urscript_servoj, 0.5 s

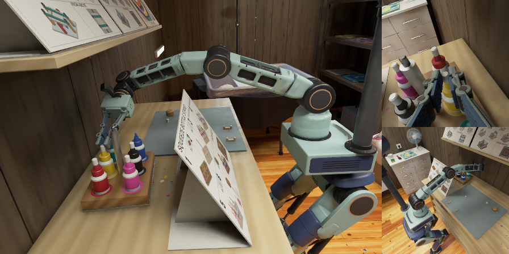R joints 0 63 -18 45 79 87 -107, 735 170 1000, 12 89 -45, 99 -13 1, 13. Torso joints 278. Base. Camera 428 877 1342, 4 -92 -40, -100 -2 -7
servoj([-0.0017, 1.0969, -0.3105, 0.7864, 1.3868, 1.5242, -1.8680])
rq_move(231)
set_torso([0.278])
set_base([0.000, 0.000, 0.0000])

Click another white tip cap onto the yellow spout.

servoj([-0.0082, 1.0892, -0.3188, 0.7656, 1.3532, 1.5287, -1.8201])
rq_move(203)
set_base([0.000, 0.000, 0.0001])
